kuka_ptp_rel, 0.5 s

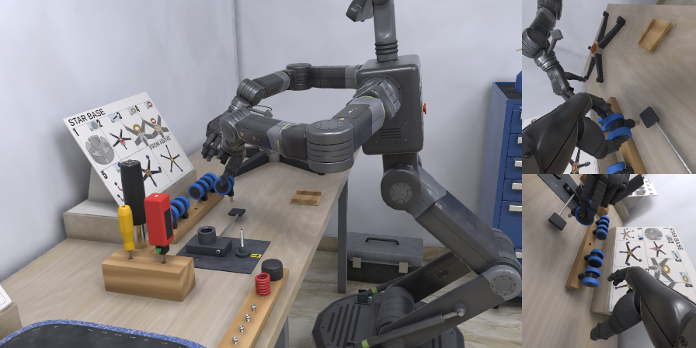R joints 96 14 -92 90 63 -53 7, 553 85 144, 37 -12 -92, 34 94 1, 93, tips 15 -7 124, 24 101 125, 6 100 125, -10 40 66, -21 39 59. L joints 63 81 -59 117 103 -49 -67, 447 292 133, 45 3 -89, -7 100 0, 41, tips 15 -19 124, 24 -74 125, 6 -74 125, -10 -43 56, -22 -42 51. Torso joints 226. Base. Camera -66 1529 591, 30 -90 -32, -95 -30 -4

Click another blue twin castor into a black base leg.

R: PTP_REL {A1 -1.78, A2 -8.01, A3 1.34, A4 -11.98, A5 11.08, A6 5.71, A7 -24.64}
L: PTP_REL {A1 0.04, A2 -0.02, A3 0.00, A4 0.07, A5 -0.10, A6 -0.02, A7 0.13}
L: GRIP(25.7)
